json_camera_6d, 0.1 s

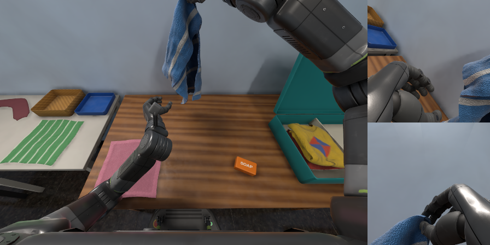R 17 -348 335, -38 -21 90, -27 -91 -33, 2, tips 17 42 122, 21 60 126, 4 58 125, -12 52 122, -28 54 109. L -79 -84 501, 45 -51 73, 88 37 -29, 33, tips 16 -23 125, 21 -71 125, 4 -71 125, -12 -71 121, -27 -74 110. Base. Head 0 48. Camera 589, 0 -62 -78
{"right": {"position": [0.017, -0.348, 0.335], "rotation": [-0.882, 0.371, -0.291, -0.273, -0.905, -0.326], "gripper": 0.002, "thumb": [0.017, 0.042, 0.122], "index": [0.021, 0.060, 0.126], "middle": [0.004, 0.058, 0.125], "ring": [-0.012, 0.052, 0.122], "little": [-0.028, 0.054, 0.109]}, "left": {"position": [-0.079, -0.084, 0.501], "rotation": [0.121, -0.779, -0.615, 0.883, 0.368, -0.292], "gripper": 0.033, "thumb": [0.016, -0.023, 0.125], "index": [0.021, -0.071, 0.125], "middle": [0.004, -0.071, 0.125], "ring": [-0.012, -0.071, 0.121], "little": [-0.027, -0.074, 0.110]}, "base": [0.000, 0.000, 0.000], "head": [0.001, 0.837]}

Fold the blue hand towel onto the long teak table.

{"right": {"position": [0.000, -0.351, 0.337], "rotation": [-0.882, 0.372, -0.290, -0.274, -0.904, -0.328], "gripper": 0.000, "thumb": [0.017, 0.052, 0.119], "index": [0.020, 0.049, 0.123], "middle": [0.005, 0.055, 0.123], "ring": [-0.012, 0.052, 0.122], "little": [-0.027, 0.054, 0.109]}, "left": {"position": [-0.079, -0.084, 0.502], "rotation": [0.122, -0.779, -0.615, 0.883, 0.369, -0.292], "gripper": 0.033, "thumb": [0.015, -0.022, 0.125], "index": [0.021, -0.070, 0.125], "middle": [0.004, -0.071, 0.125], "ring": [-0.012, -0.071, 0.121], "little": [-0.027, -0.074, 0.110]}, "base": [-0.003, -0.014, 0.001], "head": [0.001, 0.837]}
